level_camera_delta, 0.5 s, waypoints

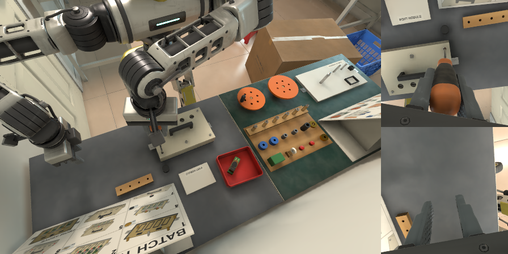R -308 538 191, 0 100 0, -40 0 91, 32. L -68 446 226, 0 100 1, -100 0 -3, 29. Base. Camera 1451, 4 88 48, 100 -5 0

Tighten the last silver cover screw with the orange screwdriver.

R500500500 L502503499500636500473 B500500500
